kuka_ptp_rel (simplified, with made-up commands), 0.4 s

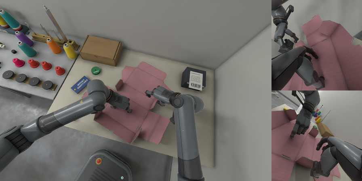R joints 49 23 -33 66 79 -67 -53, 660 -27 70, 4 16 -99, 18 97 17, 23, tips 17 21 105, 27 76 109, 6 44 75, -13 40 67. L joints 20 31 -28 103 57 -72 -33, 535 103 15, 1 0 -100, -36 93 0, 42, tips 18 -6 119, 27 -87 121, 6 -44 75, -13 -40 67. Torso joints 609. Base. Camera 410 -22 695, 36 16 -92, 51 -86 5

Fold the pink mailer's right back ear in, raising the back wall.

R: PTP_REL {A1 -2.02, A2 -4.14, A3 4.04, A4 -3.16, A5 5.11, A6 4.36, A7 -7.22}
R: GRIP(26.7)
R: SET_thumb({thumb_x 0.1, thumb_y -2.9, thumb_z 1.5})
L: PTP_REL {A1 0.20, A2 -0.20, A3 -0.15, A4 -0.30, A5 -0.09, A6 0.11, A7 0.02}
L: GRIP(50.4)
L: SET_thumb({thumb_x -1.0, thumb_y -0.1, thumb_z -0.9})
SET_base({forward 0.0, left 0.0, turn_left 0.05})
